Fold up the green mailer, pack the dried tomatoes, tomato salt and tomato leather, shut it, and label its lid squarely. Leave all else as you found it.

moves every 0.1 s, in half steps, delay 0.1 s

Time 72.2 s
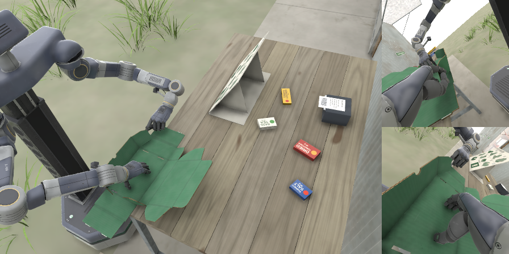C550 R419770410501600500550499587078t515500624i521593625m504591624r488594622l472595607e349691345 L438769471476591465551542575000t533422595i529391622m506460564r490463559l478462554e404730545

Rm499506502 L492488428503520496500i499498499
Rt500501501 L479490432509522491500
L466494439513524486500i499497499
Rm498507503 L457502450513524486500
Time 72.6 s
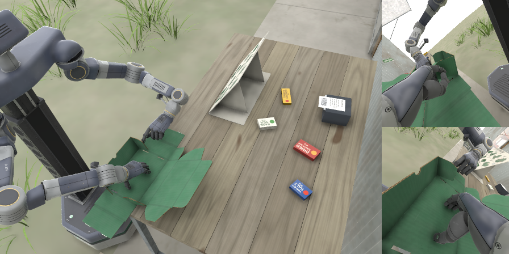C550 R419770410501600500550499587078t515500624i521593625m505591625r488594622l472595607e350690345 L435766456475593474565536567000t533422595i529391622m506460564r490463559l478462554e414727536

Ri499501500m498508502 L459508467512520487500e520488481
L499508498504500495500e504494503
Rm498509502 L546506528496478505500e487504518
Ri501499500 L566504545489468510500i501500500e479508524
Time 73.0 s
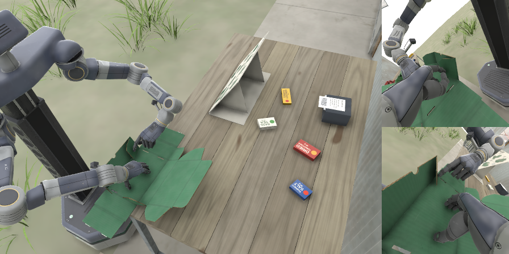C550 R419769410501600500550499587077t515501625i520594625m504592625r488594622l472595607e350690345 L434768454479596480569529566000t533422595i528389621m506460564r490463559l478462554e415726535

L562504551488468508500e478508527
Rm498509502 L555504560490468507500i501501500e473510532
Rt500500499m498510502 L550504567492468506500e469510532
L551504564493468504500e473506527
